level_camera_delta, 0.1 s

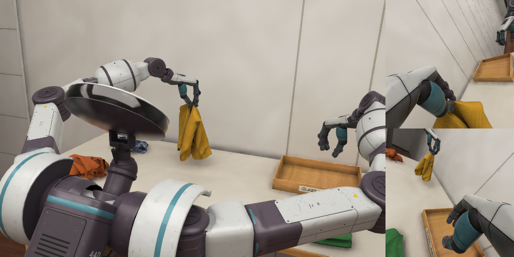R 542 462 1263, -6 99 13, -41 -14 90, 36, tips 22 30 153, 30 86 155, 6 86 154. L 13 364 1566, 30 94 16, -84 34 -43, 0, tips 21 -46 153, 32 -62 155, 6 -63 154. Base. Camera 1487, 1 30 96, 100 -3 0

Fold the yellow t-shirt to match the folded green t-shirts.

R500500500500500500499t500499500i500500500m500500500 L521501510501486500500t503477492i497516494m500506497 B500500500
